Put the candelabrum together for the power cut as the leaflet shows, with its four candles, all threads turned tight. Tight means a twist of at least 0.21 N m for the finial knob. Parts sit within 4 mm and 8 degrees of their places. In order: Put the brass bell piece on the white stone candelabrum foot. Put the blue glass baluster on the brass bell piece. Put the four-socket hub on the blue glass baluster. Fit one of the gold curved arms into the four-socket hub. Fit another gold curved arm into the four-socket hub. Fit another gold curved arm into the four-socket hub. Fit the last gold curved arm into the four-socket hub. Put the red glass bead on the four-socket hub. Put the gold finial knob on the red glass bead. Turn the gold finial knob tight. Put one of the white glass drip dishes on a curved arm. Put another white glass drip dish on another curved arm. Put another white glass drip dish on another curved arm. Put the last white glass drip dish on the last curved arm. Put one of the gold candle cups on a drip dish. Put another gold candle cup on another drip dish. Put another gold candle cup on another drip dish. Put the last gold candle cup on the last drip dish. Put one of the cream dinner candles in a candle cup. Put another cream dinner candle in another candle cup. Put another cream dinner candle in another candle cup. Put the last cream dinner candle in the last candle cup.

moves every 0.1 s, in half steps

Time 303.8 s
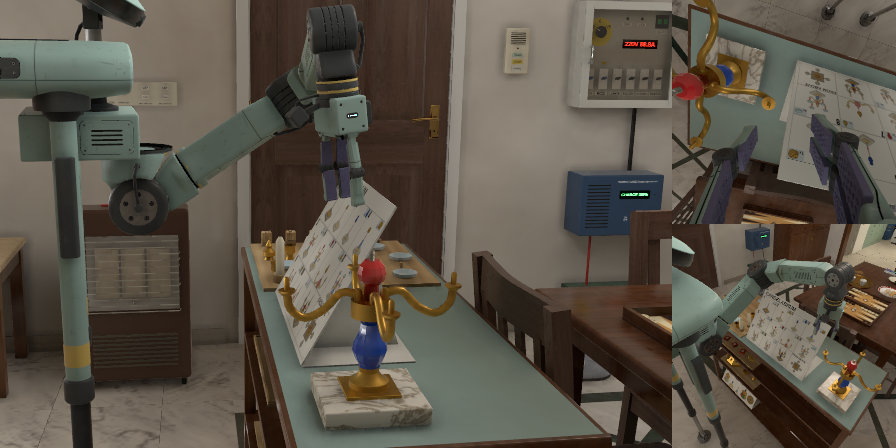C512 R503556574511599504453502589056e480525652

R471496623502450504500e488514604
R474504624500446504500
R474512620500444504500
R472520620500440504500
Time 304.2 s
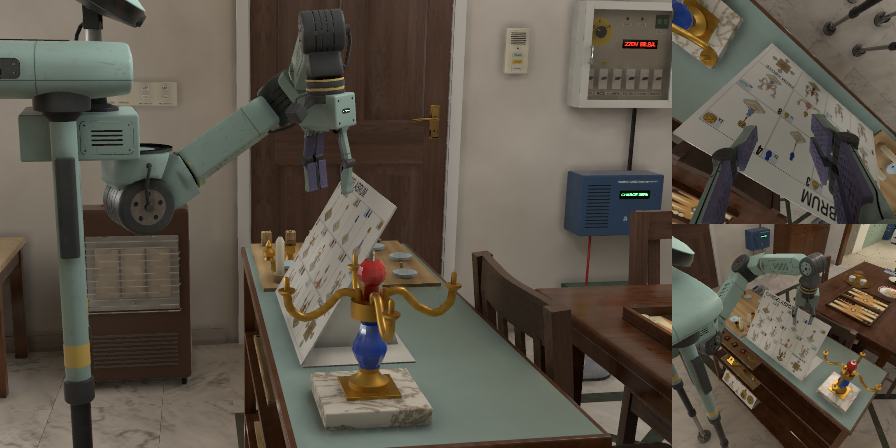C512 R496557600507600506422502563056e475527677

R473524618500440504500
R473526622499436503500
R473524622497434504500
R472522620497434504500
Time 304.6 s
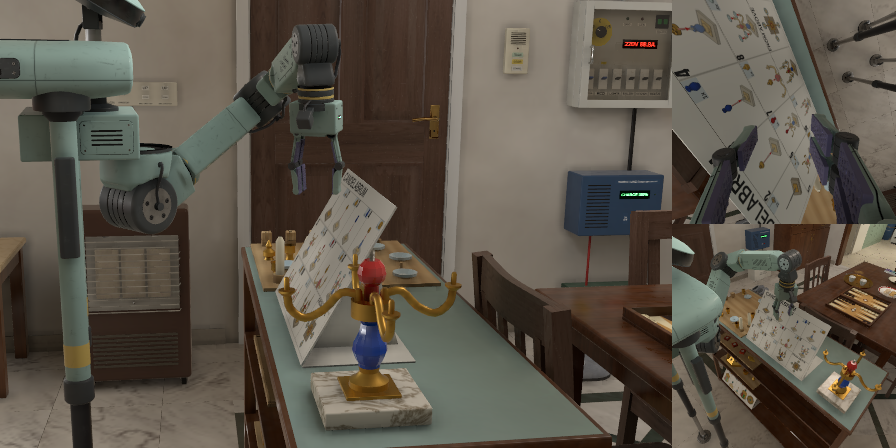C512 R490562627503600506402501520056e460530700

R471522623499432503500
R470524621499432503500
R470526621498432501500e384516572
R472528616498436501500e377510558
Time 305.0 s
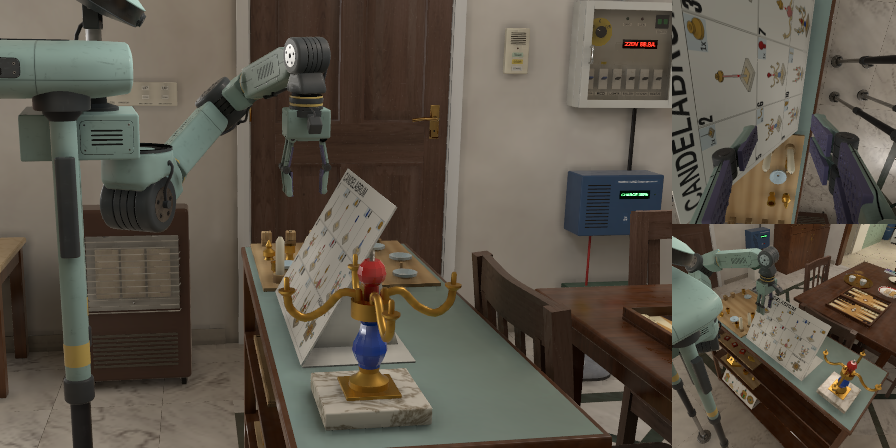C512 R484567653500600504405501470056e437534718

R470530617498438501500e379518548
R470534617498438501500e383528539
R469534615499440498500
R470532612499444498500
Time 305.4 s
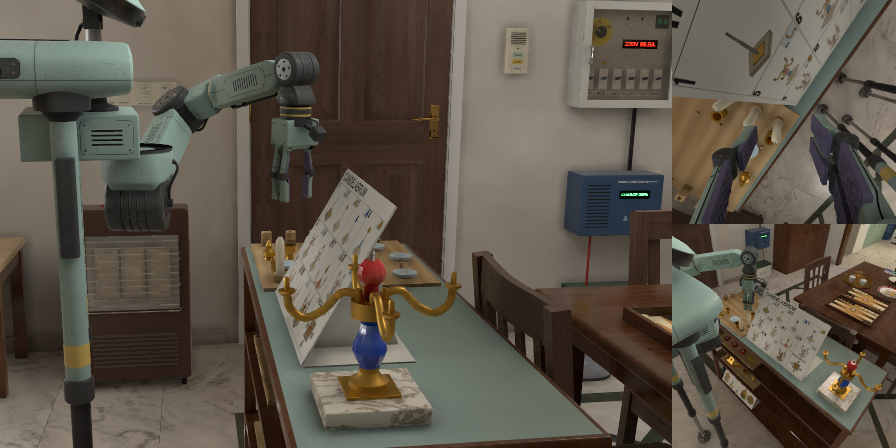C512 R477575679499600502428500430056e411539727

R469536615500444500500
R469540611500448500500e407520501
R470544612500452500500e409518495
R470546612501456497500e421524494
